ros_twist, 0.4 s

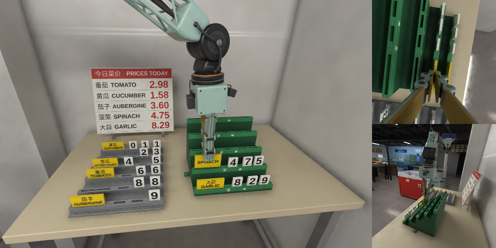R 921 281 114, 7 0 -100, 0 -100 0, 5. Base. Camera 783 -219 456, 11 90 -41, 99 -12 1

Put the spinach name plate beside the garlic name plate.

twist: {linear: {x: 0.000, y: 0.000, z: -0.026}, angular: {x: 0.00, y: 0.00, z: 0.00}}
gripper: {position: 0.000}
cmd_vel: {linear: {x: 0.000, y: 0.000}, angular: {z: 0.000}}
